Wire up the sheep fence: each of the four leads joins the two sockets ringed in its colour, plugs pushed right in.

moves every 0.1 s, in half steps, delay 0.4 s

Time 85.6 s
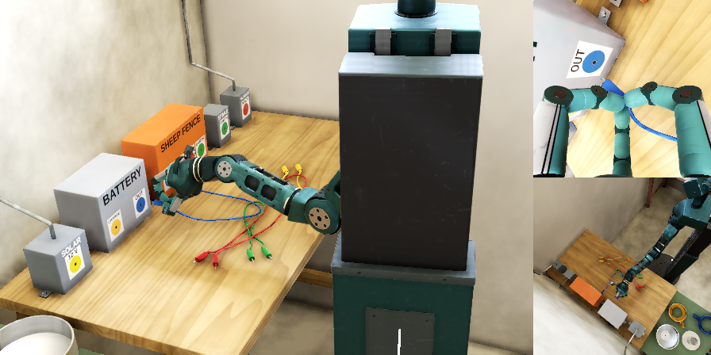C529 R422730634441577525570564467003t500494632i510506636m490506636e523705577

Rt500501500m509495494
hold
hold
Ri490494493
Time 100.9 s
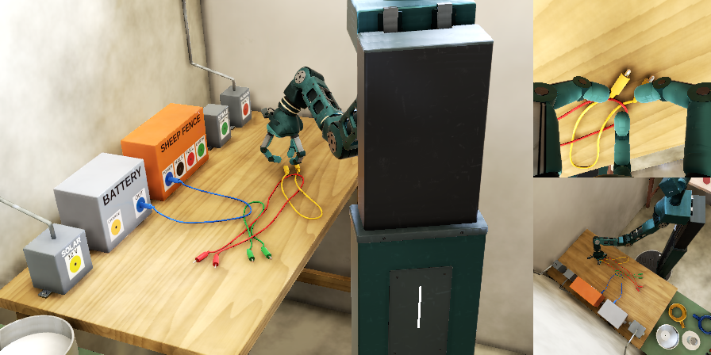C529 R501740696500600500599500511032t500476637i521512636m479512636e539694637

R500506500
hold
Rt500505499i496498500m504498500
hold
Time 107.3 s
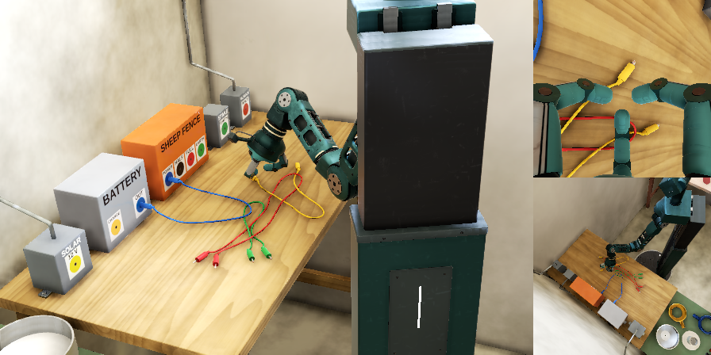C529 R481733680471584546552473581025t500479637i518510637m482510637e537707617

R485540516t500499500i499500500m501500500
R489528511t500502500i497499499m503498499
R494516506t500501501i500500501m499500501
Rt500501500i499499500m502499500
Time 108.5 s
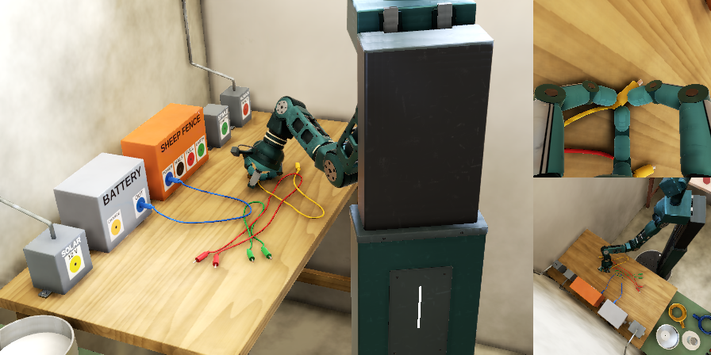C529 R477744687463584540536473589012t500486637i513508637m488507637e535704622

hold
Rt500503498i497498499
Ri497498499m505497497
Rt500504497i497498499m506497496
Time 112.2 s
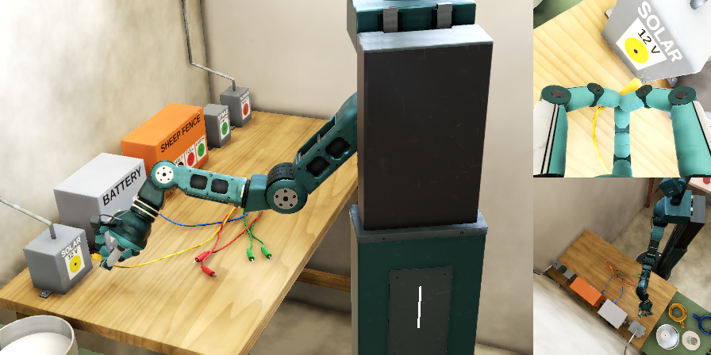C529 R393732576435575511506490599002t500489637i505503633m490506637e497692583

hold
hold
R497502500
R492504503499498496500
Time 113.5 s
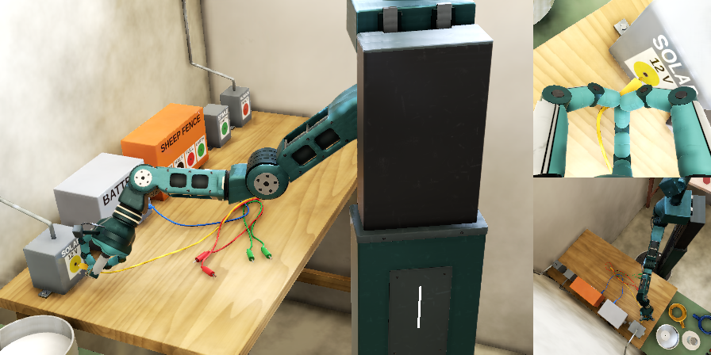C529 R388734575439578509502490599002t500489637i505503633m490506638e490685584

R486500506503502508500i497498498m509495493
R483500509t500507495i496498497m510494492
R482500510
R480500512m510494493
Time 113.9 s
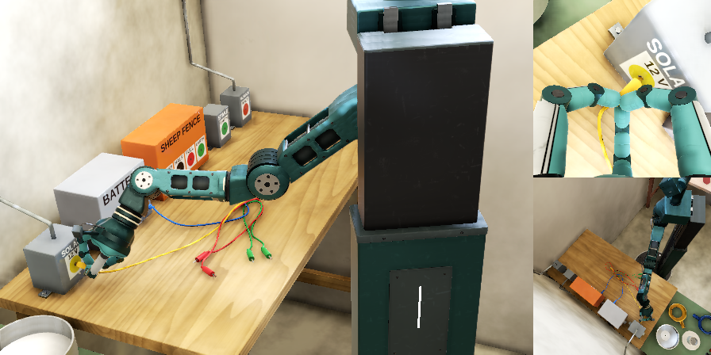C529 R387733576435575512504488599002t500489637i505503634m490506638e491686584

R478498512
R476496513
hold
hold
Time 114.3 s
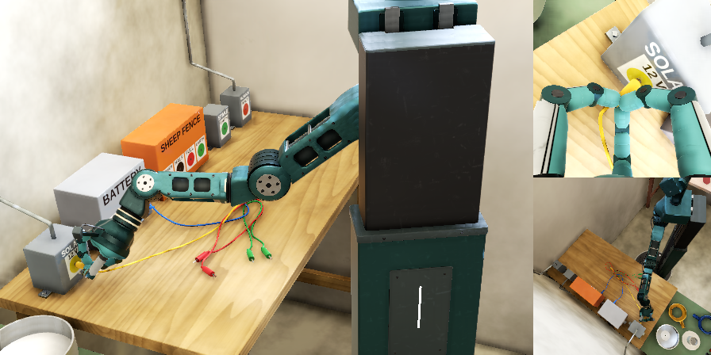C529 R386734576433573513505487599002t500489637i505503633m490506637e491686583

R480498514
Rt500506497i501500501m507496496
hold
R487500507
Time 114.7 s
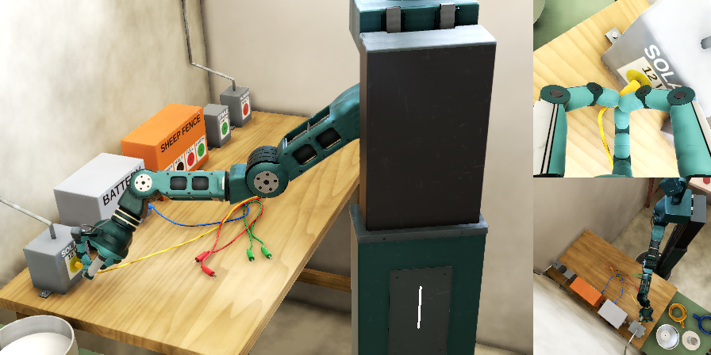C529 R385733576433573513505487599003t500488637i504502633m489506637e489684584

R494500503t500503498i503502501m504498497
R500502500500500500500t500499499i507504503m500500499
Rt500496499i509505503m497502499
Ri508505503
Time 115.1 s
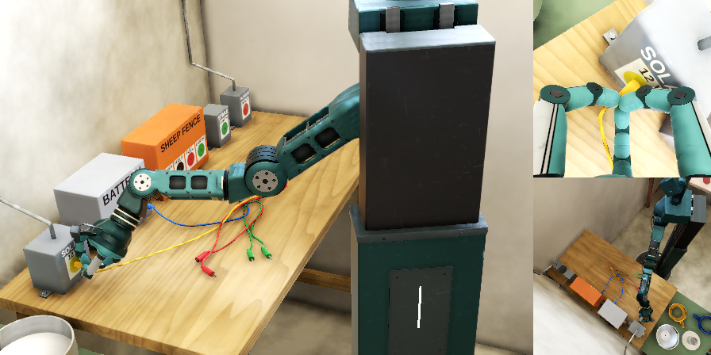C529 R385733576433573513505487599003t500488637i504503633m489506637e489684584

R501502499t500496500
Rt500499501i502501501
hold
R501500499t500496500i504502500m496502500
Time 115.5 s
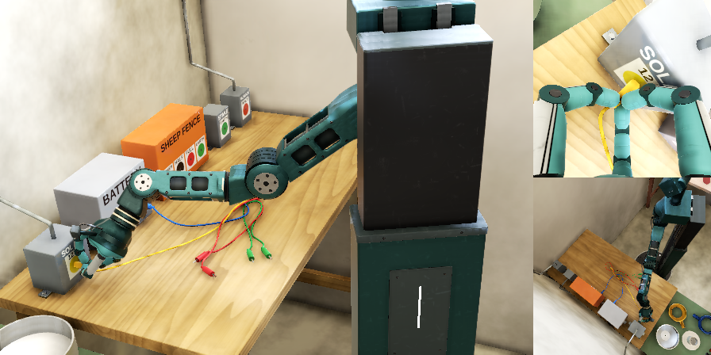C529 R384733577433573513505487599010t500486636i511506636m488507636e490685584

R507492496t500495500i505503500m495503501
R521478490
R545458480t500498500m498501500
R558450478
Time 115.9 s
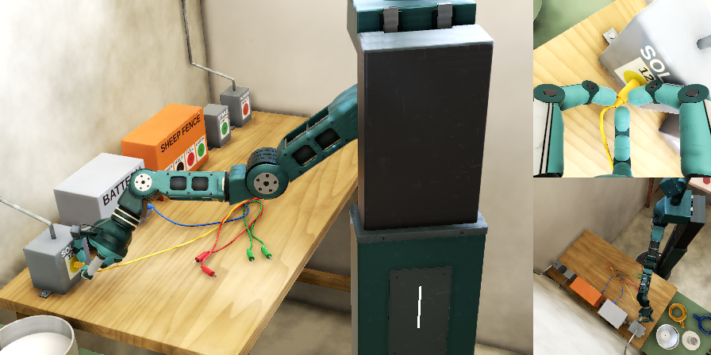C529 R385733576433573513505487599016t500484637i514508637m486508636e490685584

R541468492501498499500
R514492508
R499504513
hold
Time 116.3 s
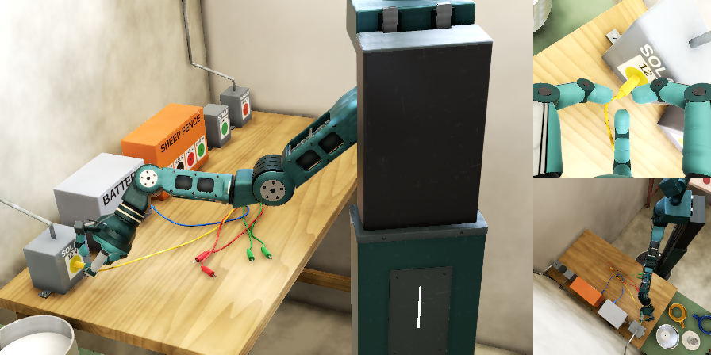C529 R391727573433573513505487599026t500479637i519511637m482510637e498693582

hold
hold
hold
hold
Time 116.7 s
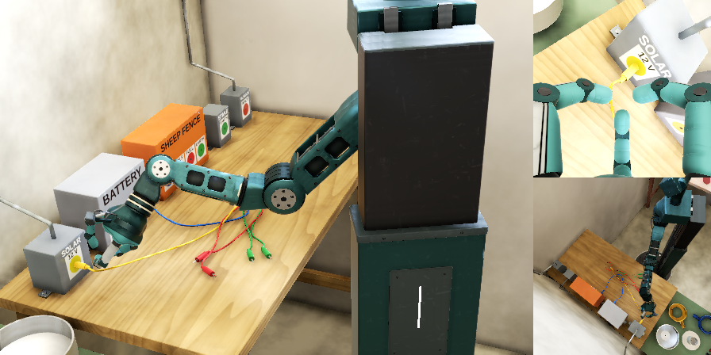C529 R395724574433573512504487599026t500479637i519511637m482510636e498694583

R500500500
R500490500e500488500
R500478500e500474500
R500466500e500462500
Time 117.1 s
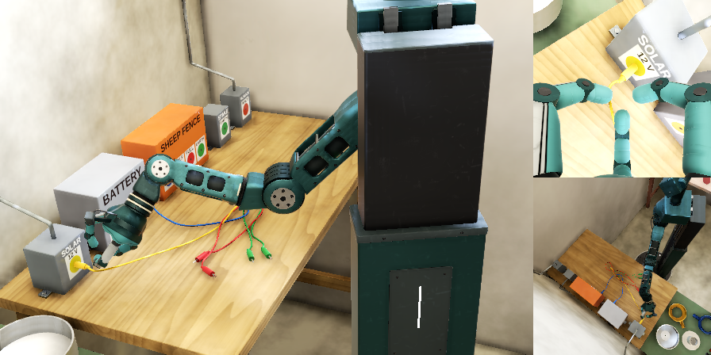C529 R395724574433573512504487599026t500479637i519511637m482510636e498694583

R500458500e499458501
R500450500e499456501
R500450500e499456501
R500456500e499456501
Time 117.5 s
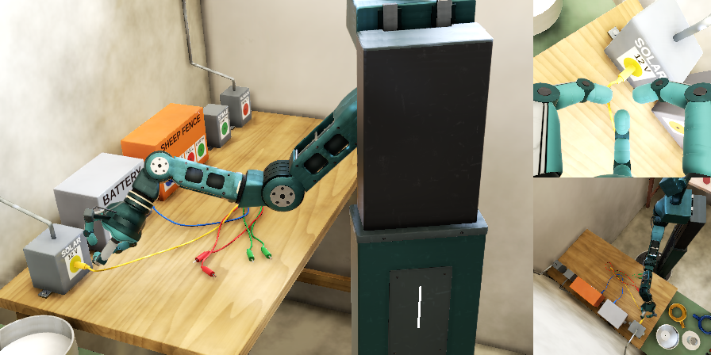C529 R394721574433573512504487599026t500479637i519511637m482510636e498691583

R500460500e500458500
R500464500e500460500
R500464500e501460501
R500464500e501458501
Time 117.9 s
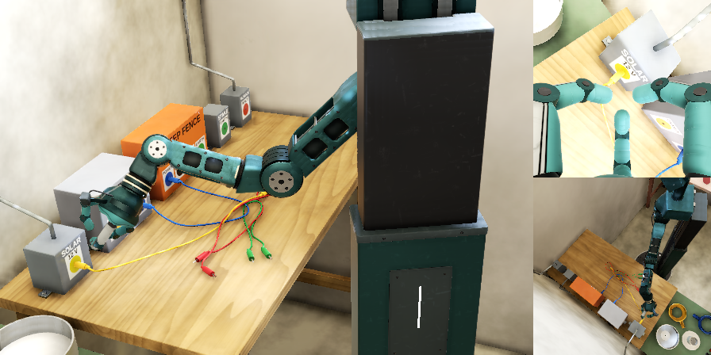C529 R394711574433573512504487599026t500479637i519511637m482510636e498682583

R500460500e500456500
R500460500e500456500
R500460500e500458500
R500460500e500458500
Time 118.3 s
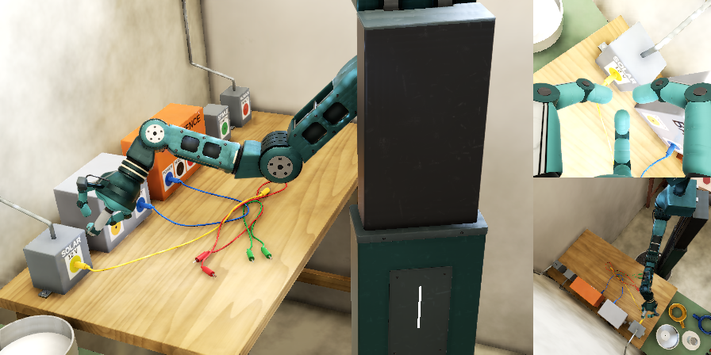C529 R394702574433573512504487599026t500479637i519511637m482510636e498674583

R500460500e500458500
R500460500e500458500
R500462500e500458500
R500462500e501458501
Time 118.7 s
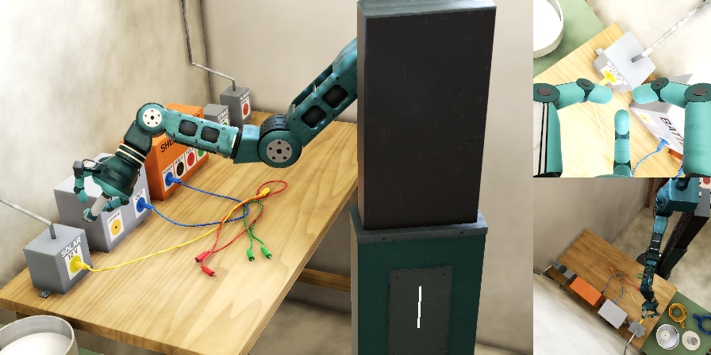C529 R394693574433573512504487599026t500479637i519511637m482510636e498663583

R500466500e501460501
R501476501e503462500
R501488501e503476500
hold
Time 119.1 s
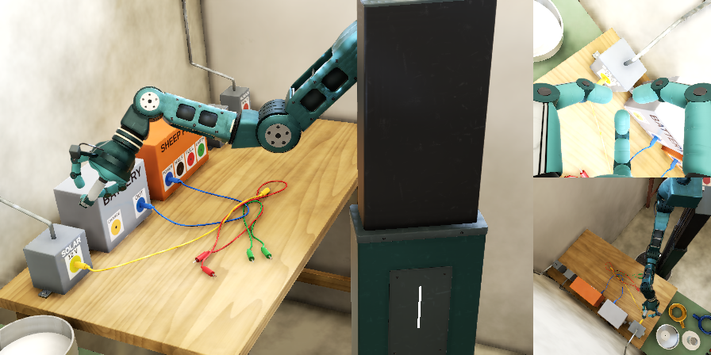C529 R394685574433573512504487599026t500479637i519511637m482510636e498656583

hold
hold
hold
hold
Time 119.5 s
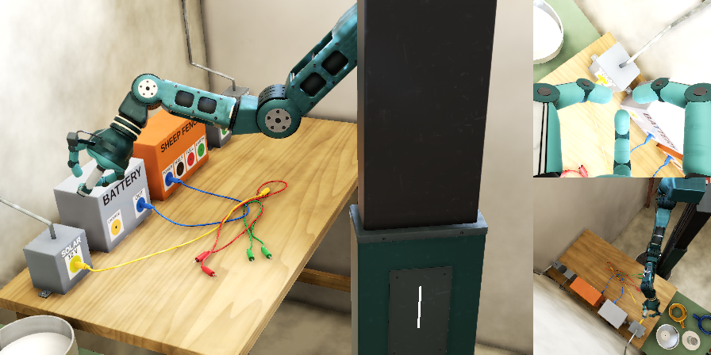C529 R394679574433573512504486599026t500479637i519511637m482510636e498649583

B501500505
B503500514
B504500525
R500502497500498500500 B506500534
B508500543
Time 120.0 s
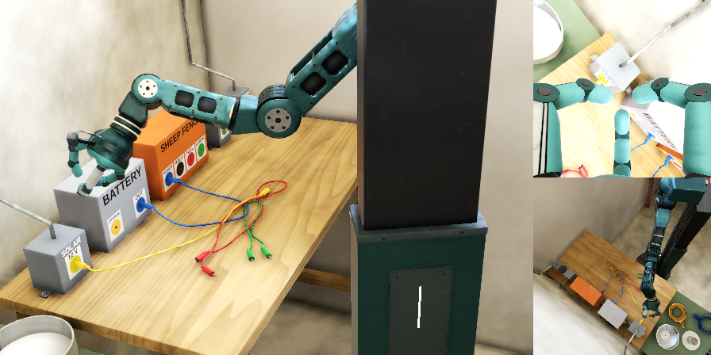C529 R394679574433573512504487599026t500479637i519511637m482510636e498649583

R500502497 B510500551
B510501558
B511501565
B513501570
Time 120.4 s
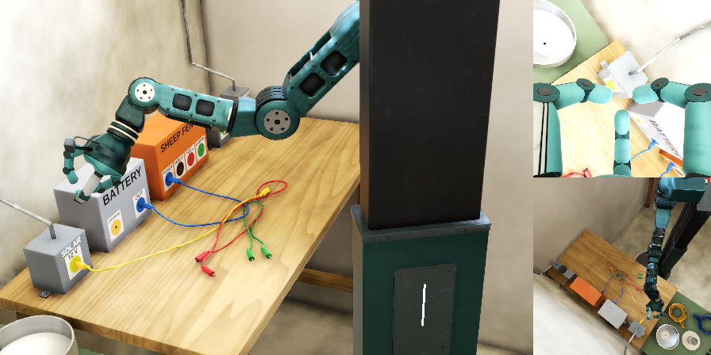C529 R394679562432573506494487599026t500479637i519511637m482510636e496649579

R500502497 B514501575
B514501578
B513501580
B514501581
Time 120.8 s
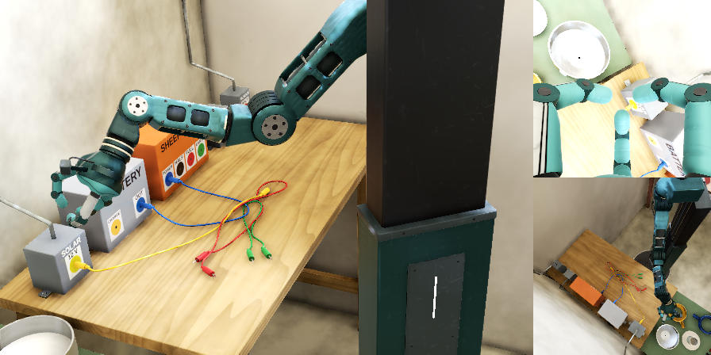C529 R395679540432573495479487597026t500479637i519511637m482510636e494649574

B514501582
B513501580
B512501576
B512501571
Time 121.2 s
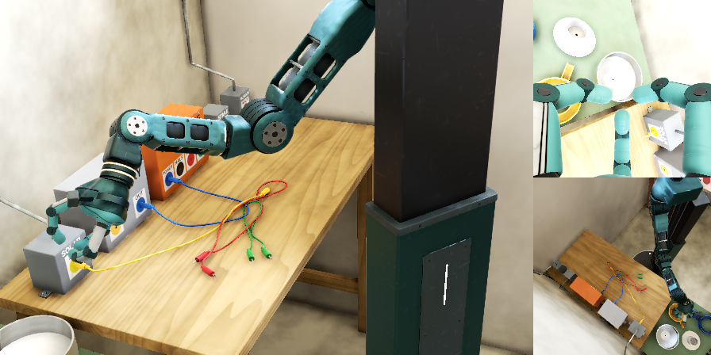C529 R403679509435573480457487590026t500479637i519511637m482510636e492649565

B511501566
B510501559
B508501552
B507501543
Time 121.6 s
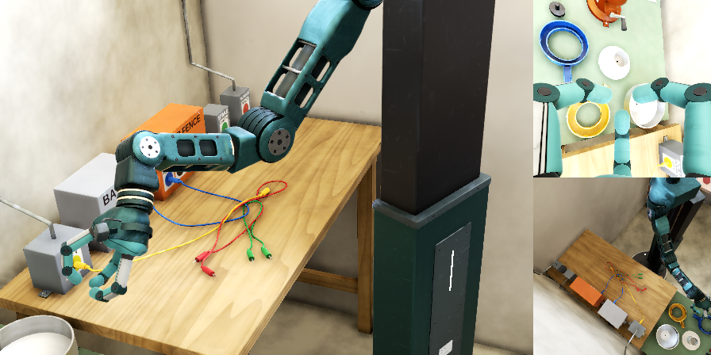C529 R419679481441573466438486577026t500479637i519511637m482510636e492649555

R499502501 B505501533
B504501523
B502501513
R499500501
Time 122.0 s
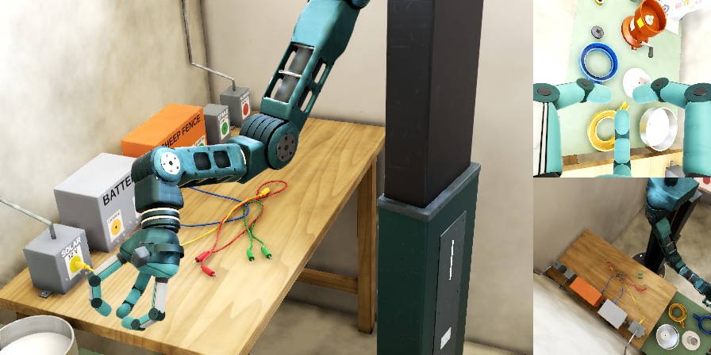C529 R434679462448573456425486565026t500479637i519511637m482510636e493649548

hold
hold
hold
R496516521501492501500 B500500500
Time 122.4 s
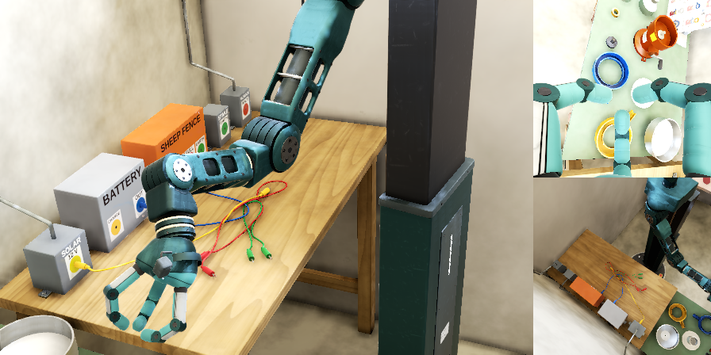C529 R441679455451573452421486560026t500479637i519511637m482510636e494649545

R491532547503482503500
R488548572504474504500
R487554585506468506500
R490558591503464506500
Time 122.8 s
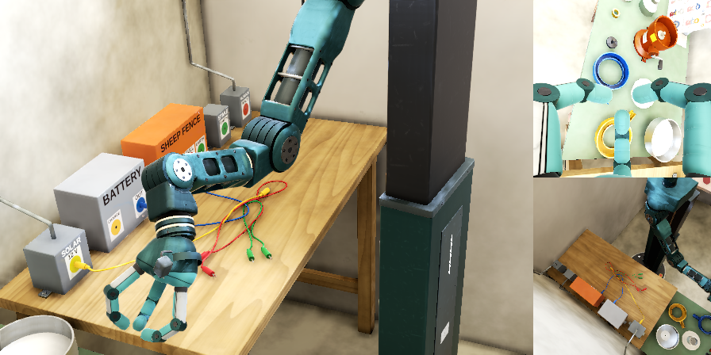C529 R441679455451573452421486560026t500479637i519511637m482510636e494649545

R493556591503462506500
R494556589502462507500
R494556589502464507500
R493558591502464507500
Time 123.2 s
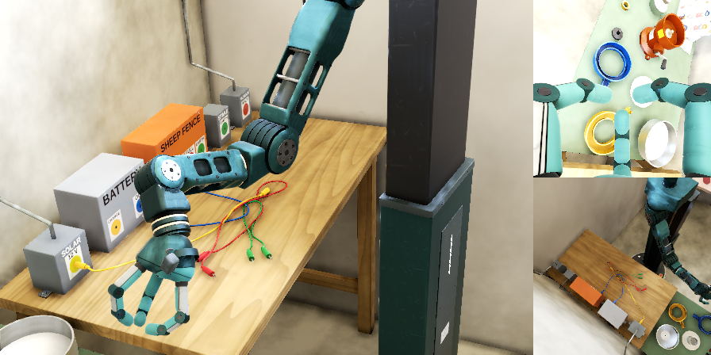C529 R439687468458573446412482545026t500479637i519511637m482510636e493654554

R490558591502464507500
R490560591502466507500
R490558591502466507500
R491556592503466506500
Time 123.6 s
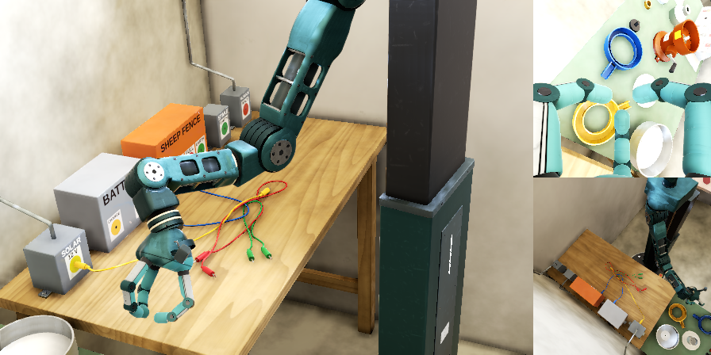C529 R438699487470572437405477519026t500479637i519511637m482510636e492659565

R493554591503468506500
R496552593504468507500
R498548596506466506500
R501542599506466506500
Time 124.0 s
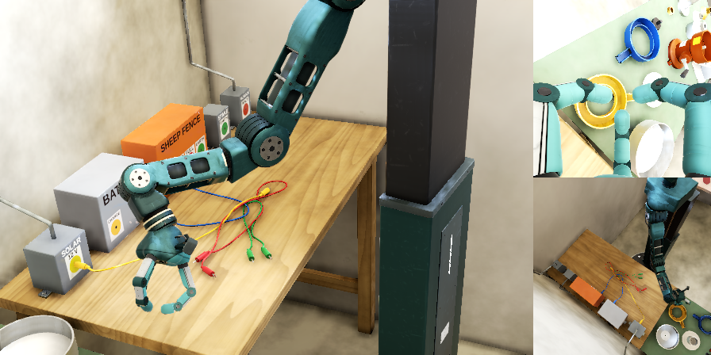C529 R436712509485571431404472491026t500479637i519511637m482510636e487659575

R504536599504466504500
R506532600506464506500
R508528600507464507500
R513524602507464507500
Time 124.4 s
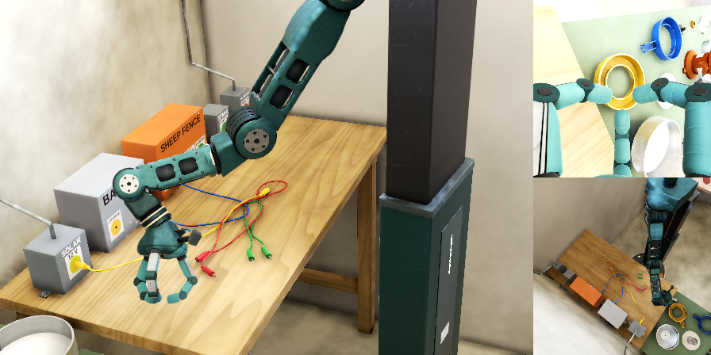C529 R436722529499572431410469468026t500479637i519511637m482510636e481656581

R514520603509464506500
R514516603509464506500
R515514602509464506500
R518510602509466506500
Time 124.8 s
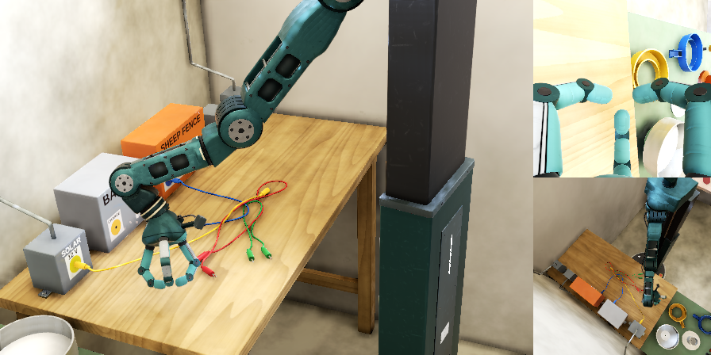C529 R438728548512574434421467448026t500479637i519511637m482510636e477654585

R521506599510470504500
R521504585511474503500
R516502563510480501500
R509502534
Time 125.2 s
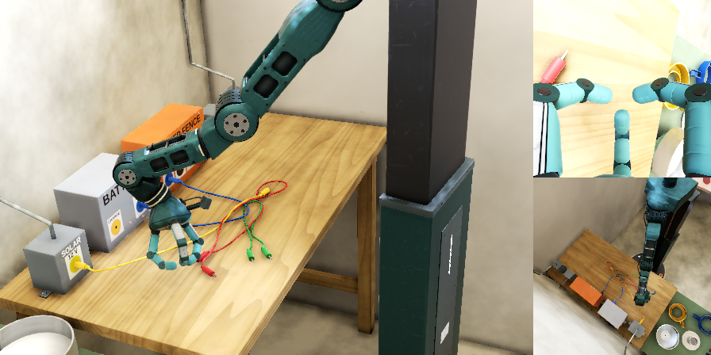C529 R442731573527578444441467426026t500479637i519511637m482510636e477655593

R503504511501496501500
hold
R499502499
R500504497t500502500i498499500m501499500
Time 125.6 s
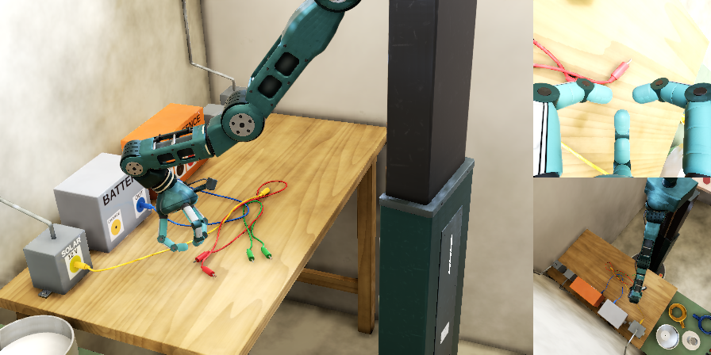C529 R446732589534582453454471416026t500479637i519511637m482510636e480657596

R507522484504502501500t500503499i497498499m503499499
R514544469506504503500t500503500i498499500m502499500
R518552467t500501499i499499499
R517550472t500502499i496498498m503498498
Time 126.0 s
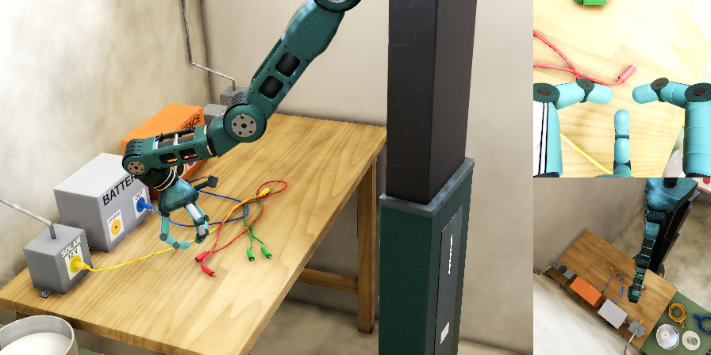C529 R447732590534582455456471415026t500479637i519511637m482510636e481657597

R512540481t500499500i499500500m501500500
R508528489t500502499i497498498m503498498
R503516494t500501501i500500501m500500501
Rt500501500i499499500m501499500
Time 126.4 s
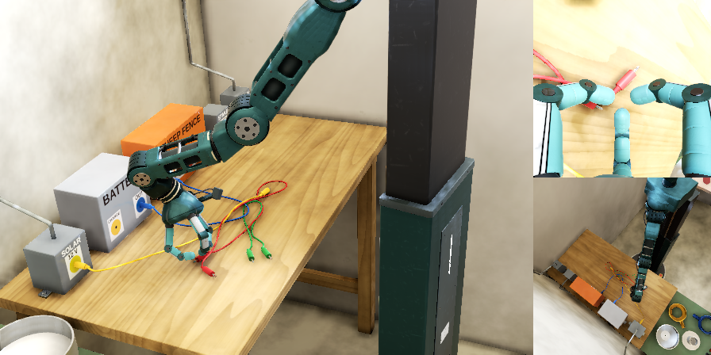C529 R449739585532584456455473415021t500482636i517510636m484509636e482658594

Rt500503499i496498498m504498498
hold
Rt500504498i494497497m506497497
Rt500504498i495497498m505497498
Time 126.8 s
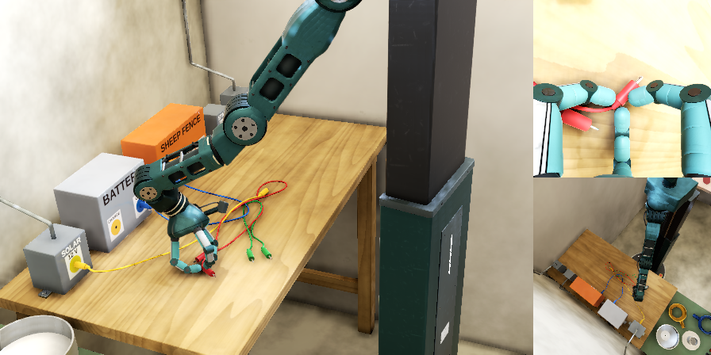C529 R451744582532584456454473415016t500483635i514508635m486508635e481657593

Rt500502500i498499500m502499500
Rt500503499
Ri499500501m503498499
Rt500504499
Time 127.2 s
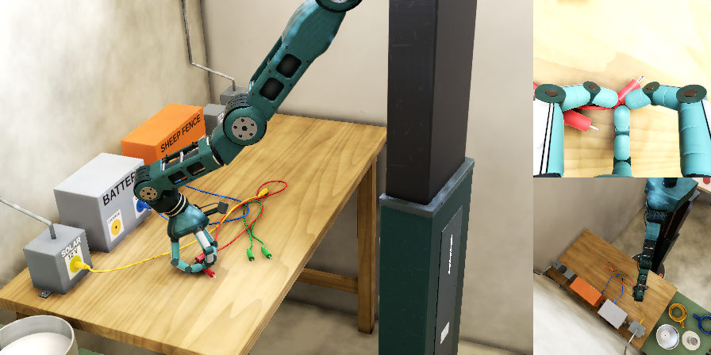C529 R451745582532584456454473415009t500486634i510506633m490506633e480657593

hold
Rt500504498i498499500
R500502500m504498498
R499492501
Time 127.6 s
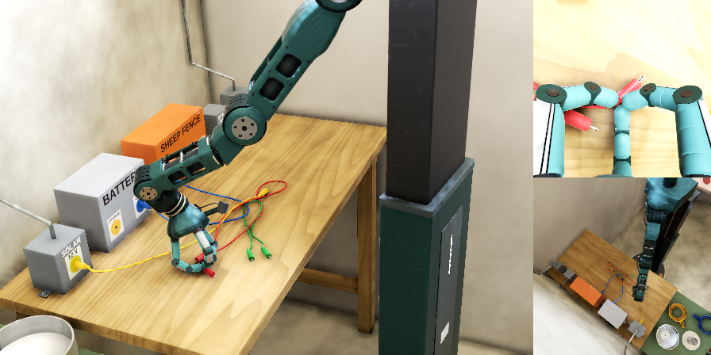C529 R451744582532584456454473415006t500486635i508505633m490506634e480657593

R496478504500502500500t500505498
R486460526497512503500t500504498i500500501m503498498
R474448550493524507500
R471456570490532510500i499500501m504498498
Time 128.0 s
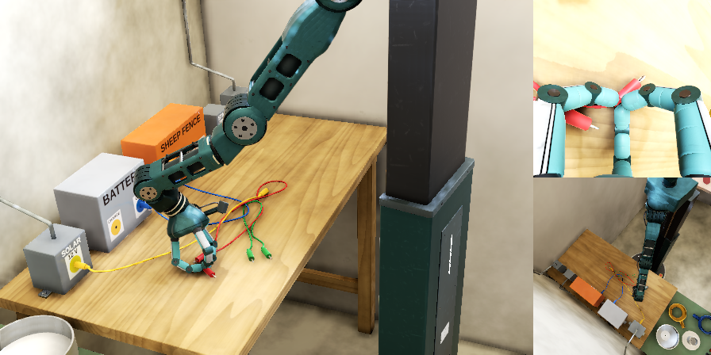C529 R451744582532584456454473415005t500487636i507504633m490506635e481657593

R471472578490534513500t500505497i499499500m505497497
R474482581492536511500i498499499m506497497
R478484579494536511500
R485486578497538511500
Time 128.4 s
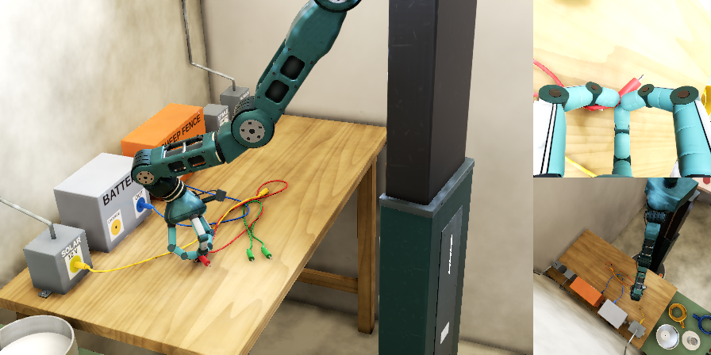C529 R448736587526584452448470420004t500487637i507504633m490506635e485660596

R492490574497538511500t500506496m506496496
R498494571499538510500
R501496568500538508500
R504496562500538508500i498499499m507496496
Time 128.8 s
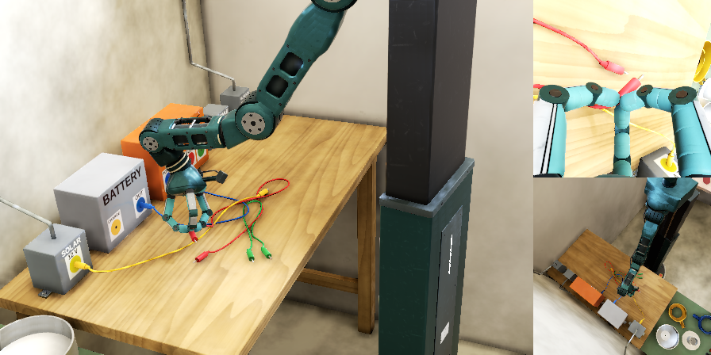C529 R442731604505582443432461438003t500487637i505503633m490506636e488660606

R506498556502538507500
R509500554503538506500m507496495
R509500551503538506500t500507496i498499499m508496495
R512500548503540506500
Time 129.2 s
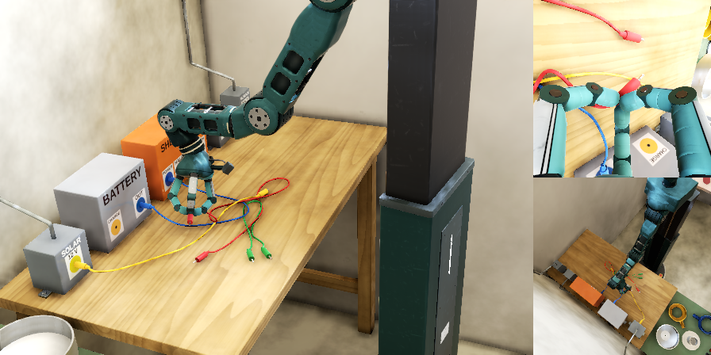C529 R440728619483581444421454459003t500488637i505503633m490506636e493662613

R513498547503540506500i497498498
R515496545501538504500t500507495m509495494
R515496545501538504500t500508495
R515496545501540504500
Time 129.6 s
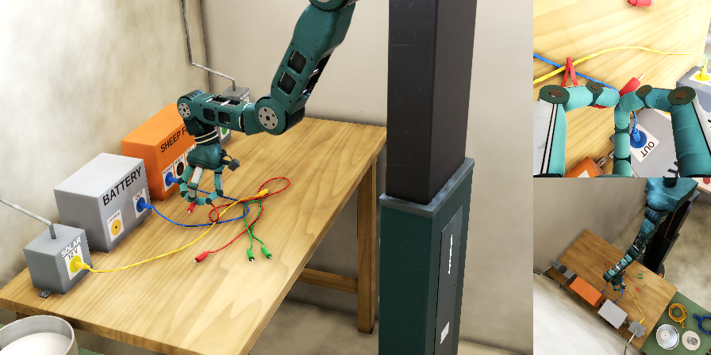C529 R442728632462580454415450485003t500488637i505503633m490506636e501664616

R518494545503540503500
R516492546503538503500i497498498
R516494546501538504500t500507495m510494493
R513494547501538504500
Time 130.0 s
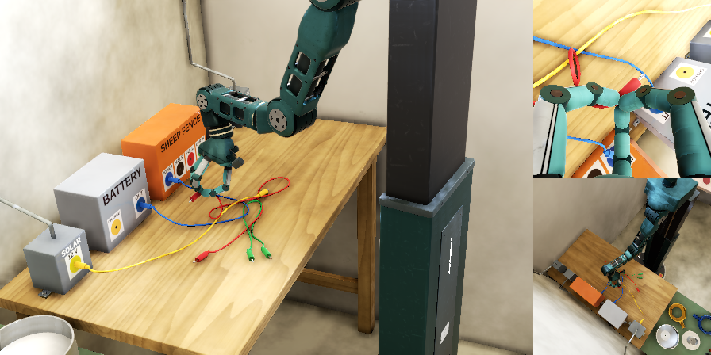C529 R444726642448579468415447509002t500488638i504503633m490506637e507666616

R513494549501538504500i496498497
R512494551501540504500
R511496552503540503500
R508500552503538503500
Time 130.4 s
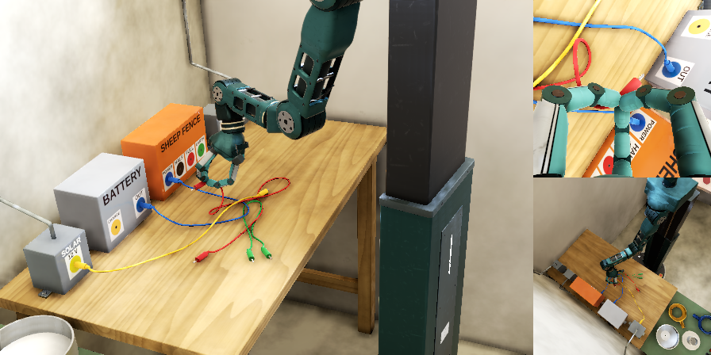C529 R447724653439578486423445531001t500489637i505503633m490506637e511667616

R505502555504538504500
R501506557503540506500
R498510557503540506500
R495514554504538504500
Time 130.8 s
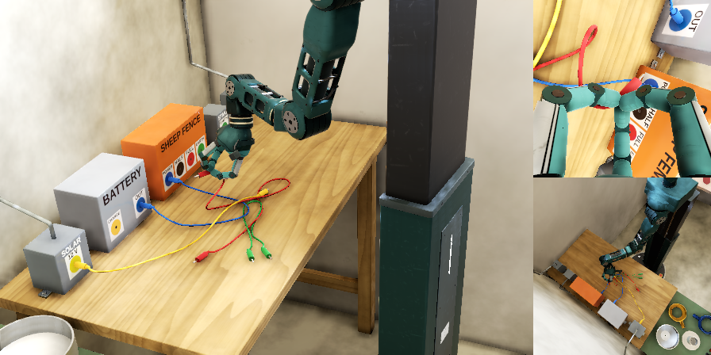C529 R449723663436576502434443549001t500489637i505503633m490506637e513668616

R494518552503538503500
R491522552503540503500
R489524551501540504500
R489528545501538504500
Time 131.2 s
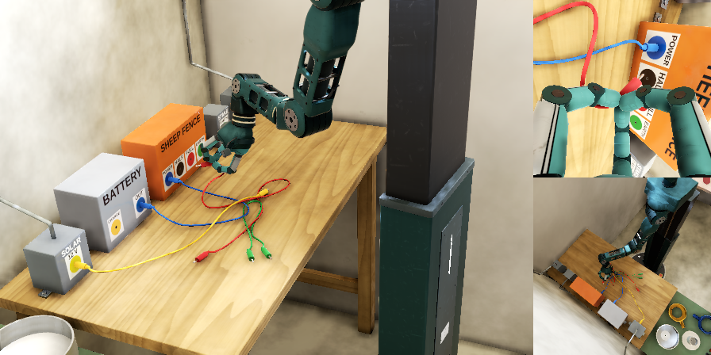C529 R450724675437574522452440564001t500489637i505503633m490506637e514667618

R488528541501538504500
R491526533501532504500
R493520524503526503500
R499512513501514501500
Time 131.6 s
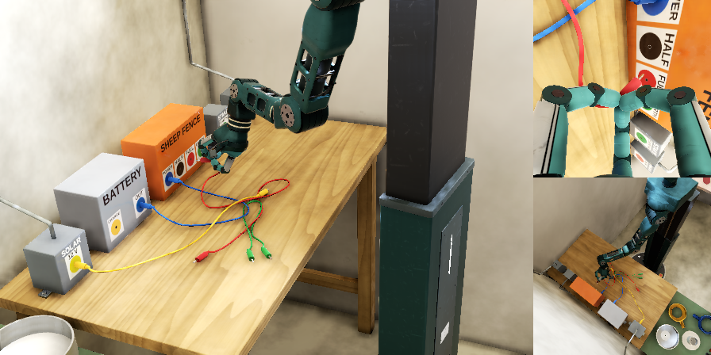C529 R448728687444572541474438574001t500489637i505503633m490506637e512666621

R499504504
hold
hold
hold
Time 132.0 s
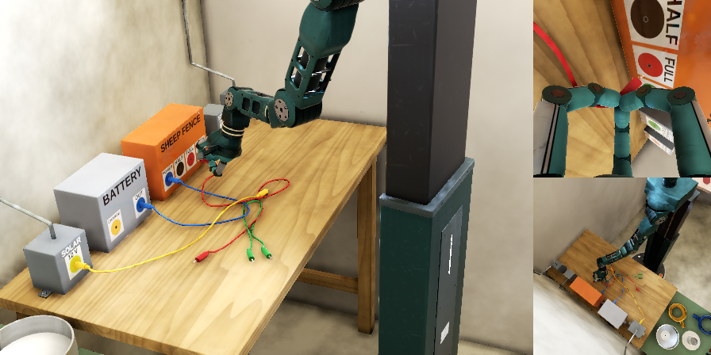C529 R447733694453570554494436577001t500489637i505503633m490506637e508664624

hold
hold
hold
hold
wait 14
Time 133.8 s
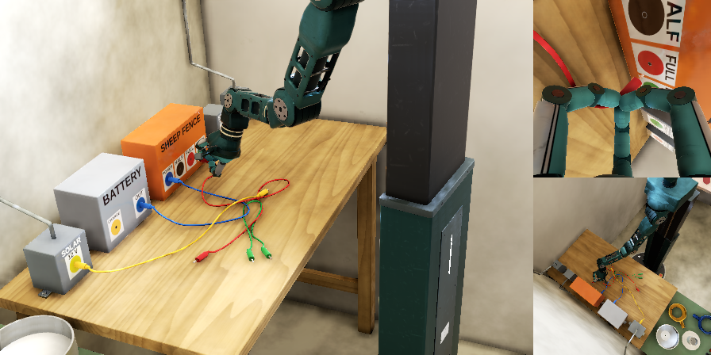C529 R447733695454570555495436577001t500489637i505503633m490506637e508664624

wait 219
R496504501499502501500
R490504502497504500500
R487504502497504500500
R487504502496502501500
R489504503
